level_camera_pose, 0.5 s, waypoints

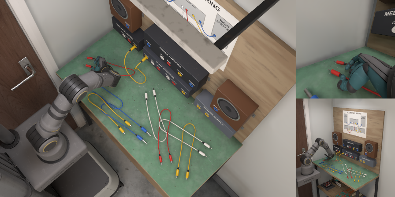R -273 1582 836, -67 73 15, 22 0 98, 10, tips 15 24 90, 14 55 92, 5 36 62. Base. Camera 1593, 0 92 39, 100 0 0
R432895459433573515522500598010t500500500i500500500m500500500 B500500500

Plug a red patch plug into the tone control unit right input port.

R430899459433573515522500598009t500501500i500499500
